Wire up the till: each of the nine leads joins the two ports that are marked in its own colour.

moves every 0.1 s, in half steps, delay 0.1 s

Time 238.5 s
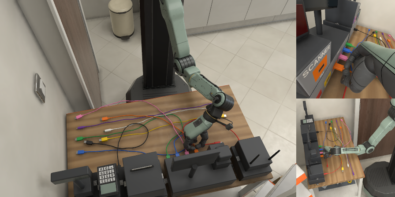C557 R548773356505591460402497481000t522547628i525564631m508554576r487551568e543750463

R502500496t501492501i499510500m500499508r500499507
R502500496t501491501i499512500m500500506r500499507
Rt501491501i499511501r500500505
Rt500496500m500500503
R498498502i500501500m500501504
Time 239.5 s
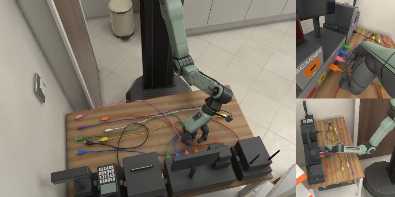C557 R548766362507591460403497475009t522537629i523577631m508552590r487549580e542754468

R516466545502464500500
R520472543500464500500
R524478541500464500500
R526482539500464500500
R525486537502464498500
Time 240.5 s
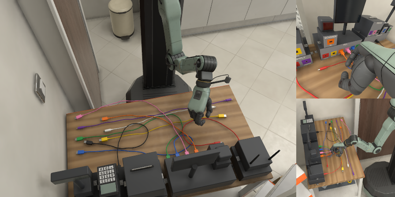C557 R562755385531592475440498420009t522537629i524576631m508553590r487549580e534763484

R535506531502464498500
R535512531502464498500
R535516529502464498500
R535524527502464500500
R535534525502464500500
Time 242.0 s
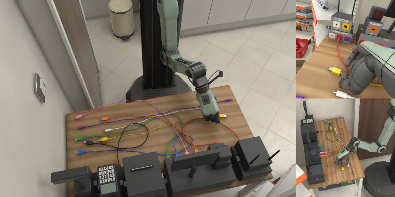C557 R580771399541591501502500400009t522537629i524576631m508553590r487549580e527768497

R526506503
R524516503
R514526503
R506526502
R502522502
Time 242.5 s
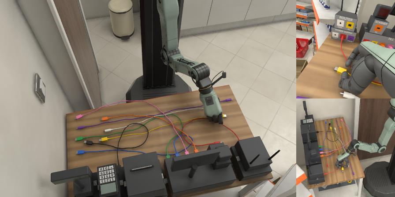C557 R584775400541591501502500400009t522537629i524576631m508553590r487549580e528768498

hold
R500504500
hold
Rt500503500i500496500
Rt500504500i501495500
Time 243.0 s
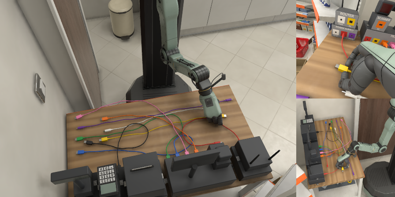C557 R585778400541591501502500400008t522537629i524576631m508553590r487549580e527768500

Ri501495500
Rt500498500i500499500
Rt500503497i500495497m500500498r500500498
Rt501510495i502489494m500499496r500500496
Rt502515493i503486492
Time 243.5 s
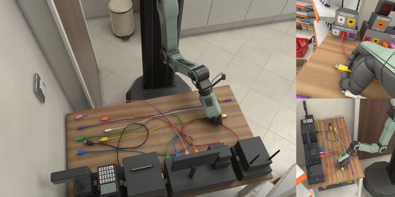C557 R585778400541591501502500400004t522539628i524571630m508553589r487549579e527768500

Ri503487493m500500496r500500496
Rm500500496r500500497
Ri502486493m500500496r500500497
Rm500500496r500501497
Rm500500496r500501497
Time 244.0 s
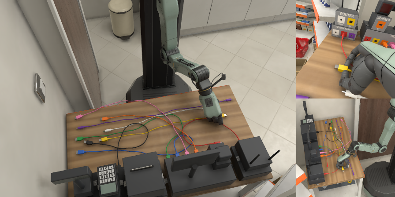C557 R585778400541591501502500400002t523540628i526571630m508552582r487549573e527768500

hold
R500486500500502500500t502514494m500500497r500501497
R500466500500506500500
R496452498500516500500m500501498r500501498
R492446494500526500500
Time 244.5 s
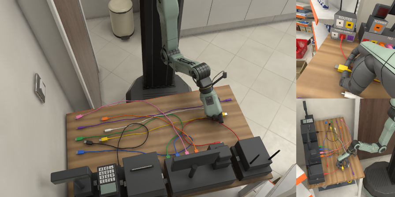C557 R584773400541591499498500400002t523540628i525571631m508552577r487551569e528768499

R488448490498532500500
R483456487498534502500i502485492m500501499r500501499
R477466483500534502500
R473472477500534500500
R471480475500534500500
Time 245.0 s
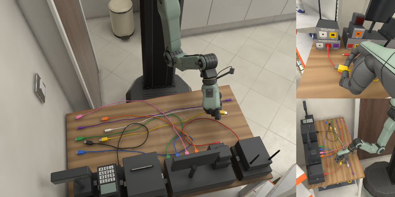C557 R580761396539591486468499405003t523540628i526571631m508554576r487552567e532766493

R471486475498534502500
R473494473498536502500
R475498473498536502500
R473502473498534502500
R473506471498534502500
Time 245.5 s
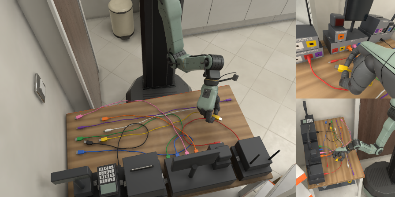C557 R571758388531591473438497421003t523540628i526571631m508554576r487552567e536764488

R475508471500536502500
R479510471500536502500
R481512471498534502500
R479514471498534502500
R481516469498534502500
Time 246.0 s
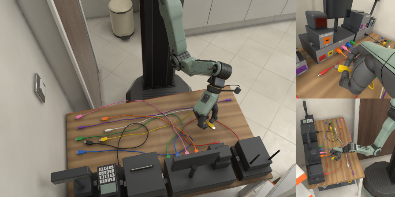C557 R564761379519591463416496446003t523540628i526571631m508554576r487552567e541761482

R483520467500534502500
R485524463500536502500
R486526460500536502500
R490526458498532502500
R494526458498530502500
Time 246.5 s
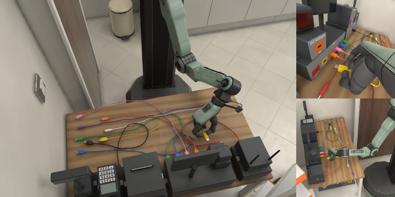C557 R559768369504591459403494477003t523540628i526571631m508554576r487552567e546755473

R498524460500522500500
R502516460500512500500
R503510470500506500500
hold
R500498498
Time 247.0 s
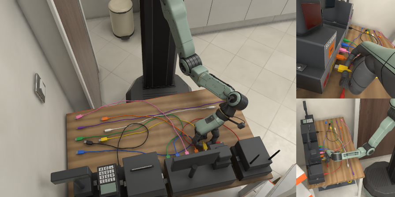C557 R559773359497591459401494492003t523540628i526571631m508554576r487552567e550747462

hold
hold
R500500498502500500500
R500498498504502500500
R500498496504504500500
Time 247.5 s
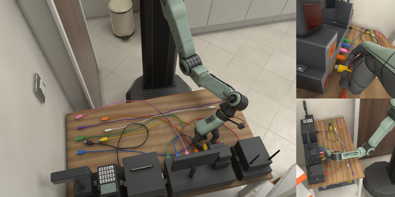C557 R559772359498591459401494492003t523540628i526571631m508554576r487552567e551747462

R500498494
R502498492
R502500492
R502500494
R502500494
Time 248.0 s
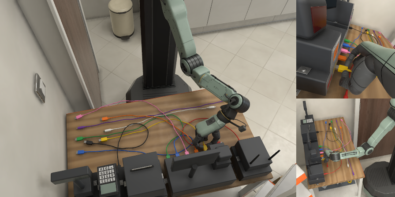C557 R559772357497592461400494493003t522540628i526571631m508554576r487552567e551745459

R502500494
hold
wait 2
Rt503517492i502483490
R502502496t504525486i504476484
Rt504526485i504475483
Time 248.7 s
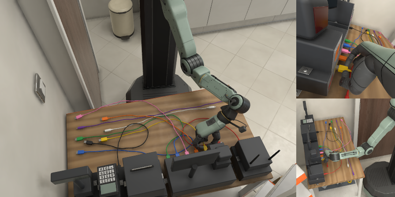C557 R559772357497592461400494493003t522540628i526571631m508554576r487552567e552744459

R504502492i504474483
R504502490i505474482
R506500490
R506502488500500500500
R505502486
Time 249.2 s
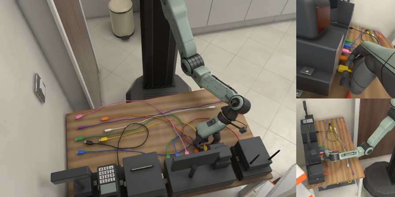C557 R559772356497592460400494494003t521541628i524571631m508554576r487552567e552743458

R505502484
hold
hold
R502502492t504520489i504479487
R502500498t501507497i501492497
